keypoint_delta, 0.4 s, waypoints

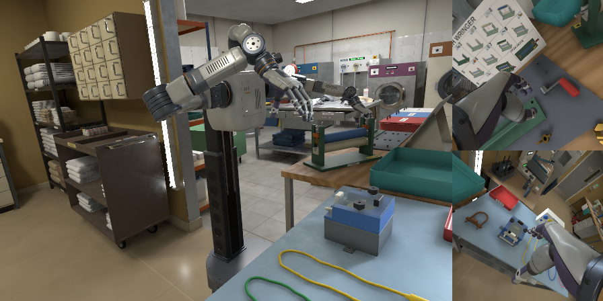R 177 120 788, 0 100 0, 74 0 -67, 96, tips 15 -12 123, 21 106 124, 4 106 125, -13 107 122, -28 104 102. L 794 346 1612, -4 100 -2, -62 0 79, 36, tips 15 -22 124, 24 -72 126, 6 -73 125, -10 -40 66, -21 -39 59. Base. Camera 444, -2 26 97, 100 8 0

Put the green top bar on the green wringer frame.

R500500500t500500500 L518518518501501504518500508i500501500m500501500r500500500l500500500 B500500500
